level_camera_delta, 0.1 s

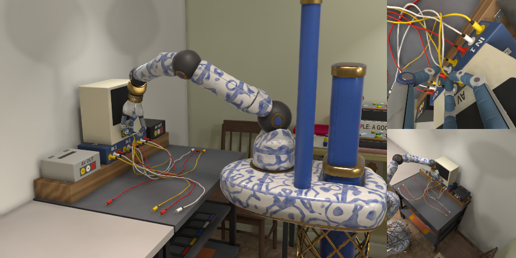R -275 432 1652, -23 95 20, -90 -28 32, 17, tips 0 -35 147, 7 -1 143, -7 -2 143. Base. Camera 608, 0 25 97, 100 2 0

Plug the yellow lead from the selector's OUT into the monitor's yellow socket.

R503501499499500498485t500500500i490498495m511500495
